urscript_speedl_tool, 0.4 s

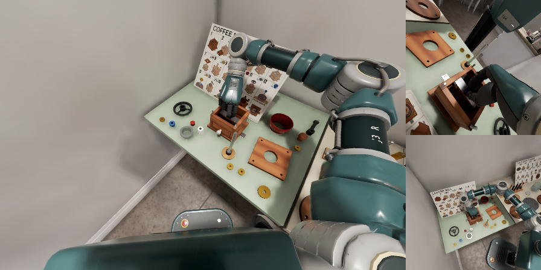R 115 415 381, 1 100 0, -27 0 -96, 9, tips 15 36 124, 24 60 126, 7 60 125, -10 41 60, -21 39 55. Base. Camera 513, 0 84 54, 100 0 0

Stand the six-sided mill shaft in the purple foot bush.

speedl(in_tool([0.001, 0.001, -0.052, 0.00, 0.00, 0.00]), a=5)
rq_move(193)
set_thumb([0.000, -0.003, 0.000])
set_index([0.000, 0.000, 0.000])
set_middle([-0.001, 0.002, 0.000])
set_ring([0.000, 0.000, 0.004])
set_little([0.000, 0.000, 0.002])
set_base([0.000, 0.000, 0.000])
